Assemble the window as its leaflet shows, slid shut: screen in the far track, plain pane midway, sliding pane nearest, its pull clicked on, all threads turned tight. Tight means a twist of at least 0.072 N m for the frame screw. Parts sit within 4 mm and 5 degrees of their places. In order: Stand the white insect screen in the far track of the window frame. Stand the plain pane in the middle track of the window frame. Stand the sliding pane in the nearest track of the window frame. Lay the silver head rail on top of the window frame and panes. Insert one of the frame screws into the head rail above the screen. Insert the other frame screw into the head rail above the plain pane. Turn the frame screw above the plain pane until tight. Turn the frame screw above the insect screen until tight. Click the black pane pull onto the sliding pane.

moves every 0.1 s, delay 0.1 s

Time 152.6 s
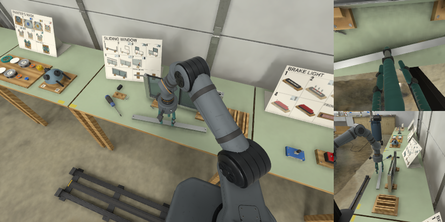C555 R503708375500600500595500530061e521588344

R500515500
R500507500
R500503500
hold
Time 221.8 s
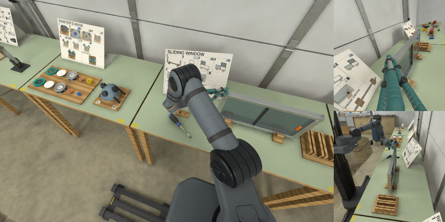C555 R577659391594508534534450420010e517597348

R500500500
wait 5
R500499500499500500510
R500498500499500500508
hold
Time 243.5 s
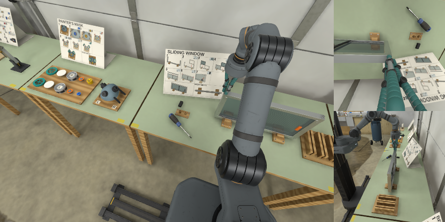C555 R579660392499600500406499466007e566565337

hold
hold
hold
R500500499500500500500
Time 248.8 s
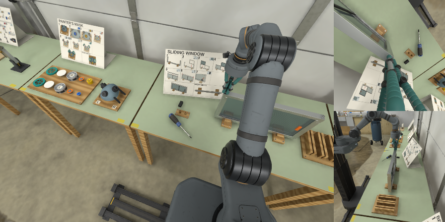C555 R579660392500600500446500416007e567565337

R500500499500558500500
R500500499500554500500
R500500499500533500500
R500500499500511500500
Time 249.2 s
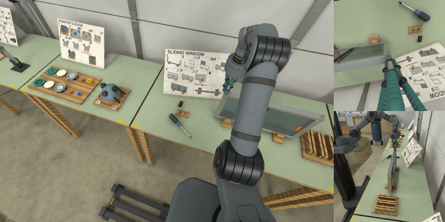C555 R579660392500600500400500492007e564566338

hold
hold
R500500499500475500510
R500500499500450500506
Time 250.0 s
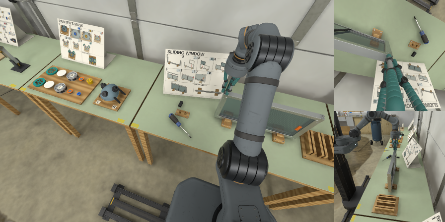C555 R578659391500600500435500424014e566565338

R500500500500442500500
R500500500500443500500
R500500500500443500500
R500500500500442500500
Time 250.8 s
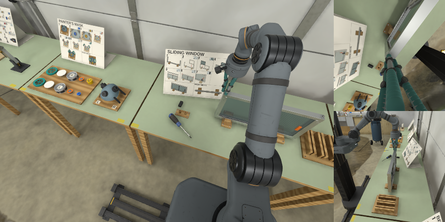C555 R578660392500600500588500452014e570564337

R500500500500442500500
R500500500500442500500
R500500500499442500500
R500500500499442500500
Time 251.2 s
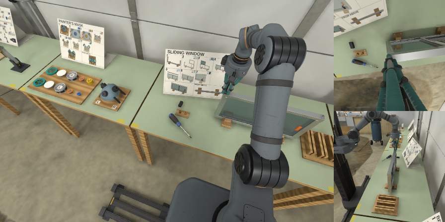C555 R578659392500600500593500538014e572565336

R500500500500443500500
R500500500500442500500
R501500500500442500500
R500500500500442500500
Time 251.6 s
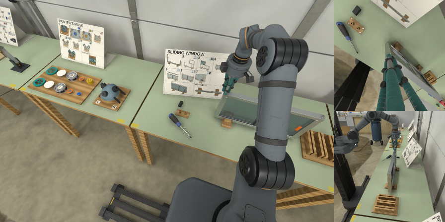C555 R578659391500600500529500596014e574566336

R500500500500442500500
R500500500500451499486
R500500500500492499500
R500500500500535500500
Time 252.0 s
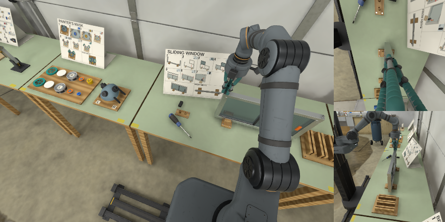C555 R579659391500600500448500586014e575567335

R500501500500555501500
R499501499500558501500
R499500499500558500500
R499500499500558500500
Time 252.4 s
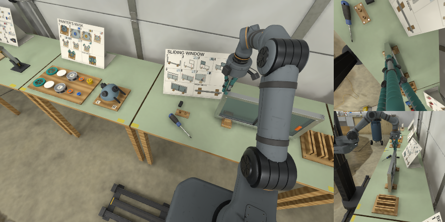C555 R579660392500600500514500599008e574566336

R499500499500558501500
R500500499500558501500
R500500499500558501500
R499500499500558501500
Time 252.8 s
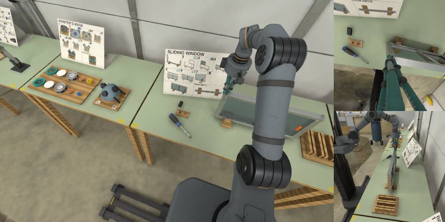C555 R579660392500600500586500551008e573565336

R499500499500558501500
R499500499500558501500
R499500499500558500500
R499500499500558500500
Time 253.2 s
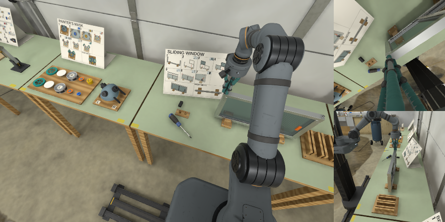C555 R579660392500600500594500465007e571565337

R500500499500558501500
R500500499500558501500
R499500499500558500500
R499500499500558500500
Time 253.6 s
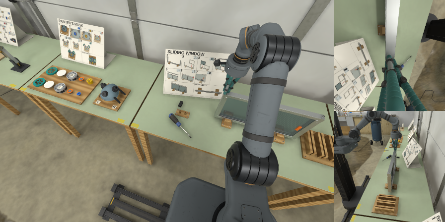C555 R579660392499600500532500405007e569565337

R499500499500558500500
R500500499500558500500
R500500499500558501500
R500500499500558501500
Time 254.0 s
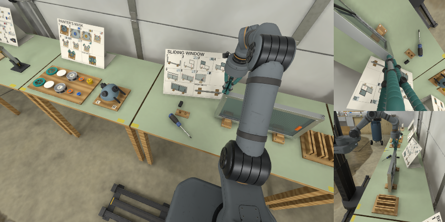C555 R579660392500600500447500415007e567565337

R500500499500558500500
R500500499500554500500
R500500499500533500500
R500500499499511500500
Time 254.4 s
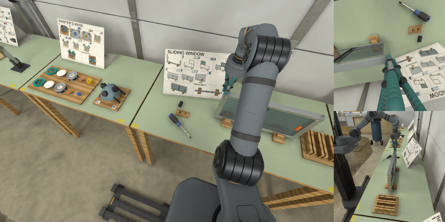C555 R579660392500600500401500486007e565566337

hold
hold
R500499499500475500510
R500499499500450500506
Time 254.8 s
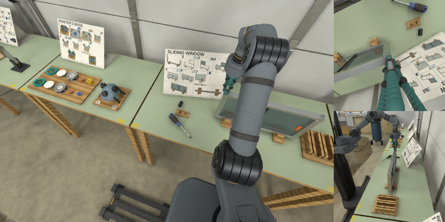C555 R579660392500600500400500491007e565566338

R500499500500442500500
R500500501500441500500
R500500500500442500500
R500500500500442500500
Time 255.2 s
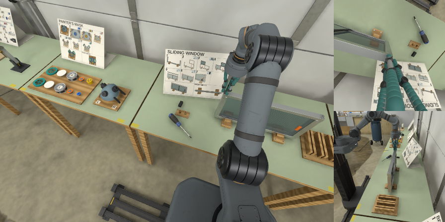C555 R578660392500600500443499418014e567565338

R500500500500442500500
R500500500500442500500
R500500500500442500500
R500500500500442500500
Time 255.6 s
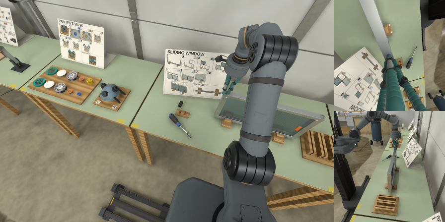C555 R579659392500600500518500402014e569565337

R500500500500443500500
R500500500500443500500
R500500500500442500500
R500500500499442500500
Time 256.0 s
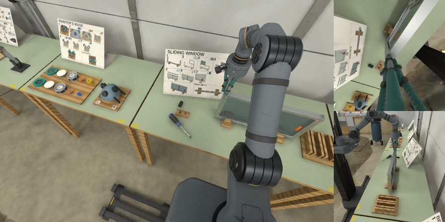C555 R579659392500600500587500451014e571564337

R500500500499442500500
R500500500500442500500
R500500500500442500500
R500500500500442500500
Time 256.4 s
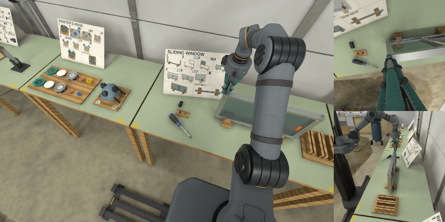C555 R579659391500600500593500538014e572565336

R500500500500442500500
R500500501500442499500
R500500500500442499500
R500500500500442500500
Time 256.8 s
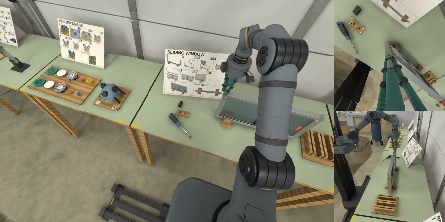C555 R579659392500600500529500596014e574566336

R500500500499443500500
R500500500499451499486
R500501500500491500500
R500501500500535501500
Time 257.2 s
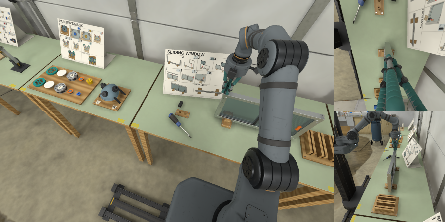C555 R579659392500600500448500586013e575567336

R500500500500555500500
R499500500500558500500
R499500500500558500500
R499500500500558501500
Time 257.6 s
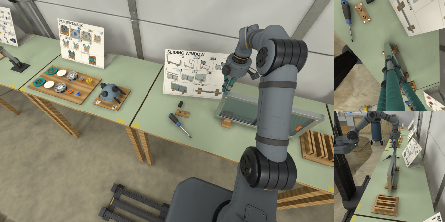C555 R579660392500600500514500599008e574566336

R499500500501558501500
R499500499501558500500
R499500500500558501500
R500500500500558501500
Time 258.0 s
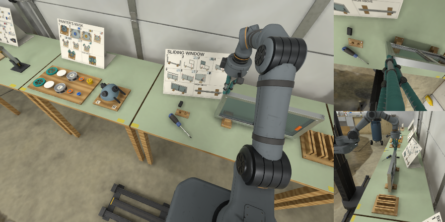C555 R579660392500600500586500551007e572565336

R500500500500558501500
R499500499500558500500
R499500499500558500500
R499500499500558500500
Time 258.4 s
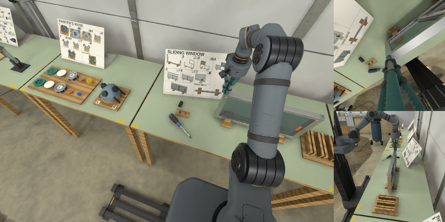C555 R579660392500600500589500455007e570565337

R500500499500558501500
R500500499501558500500
R500500499500558500500
R499500499500558500500
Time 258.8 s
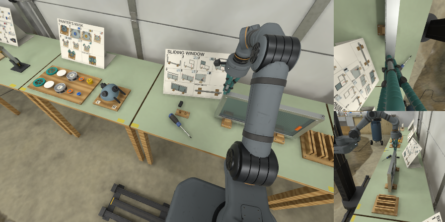C555 R579660392499600500532500405007e569565337

R500500499500558500500
R500500499500558500500
R500500499500558500500
R500500499500558500500
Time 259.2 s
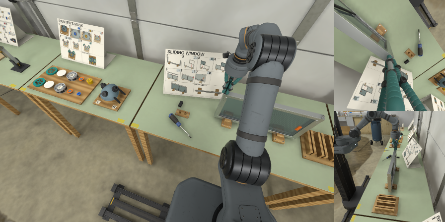C555 R579660392500600500446500416007e567565337

R500500499499558501500
R500500499499554501500
R500500499500533500500
hold
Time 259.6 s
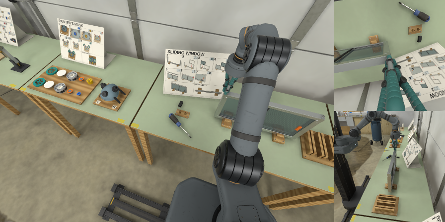C555 R579660392499600500400499492007e564566337

hold
R500500499499500500500
hold
hold
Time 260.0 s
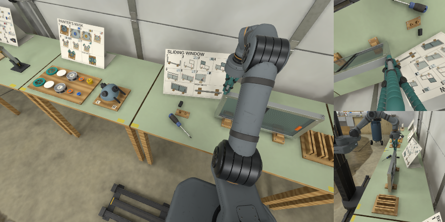C555 R579660392500600500400500496007e564566338

R500500499500476500510
R500500500500452500507
R500500500499443500500
R500500500500442499500
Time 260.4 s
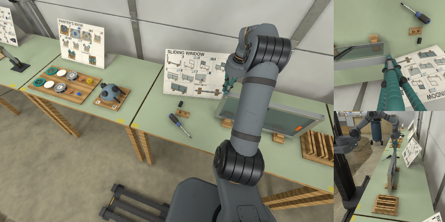C555 R579659392499600500408500462012e565565338

R500500501500443500500
R500500500500444500500
R500500500500444500500
R500500500500444500500
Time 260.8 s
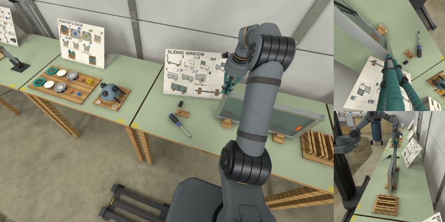C555 R579660392500600500470500405014e567565338

R500500500500444500500
R500500500500443500500
R500500500500443500500
R500500500500444500500
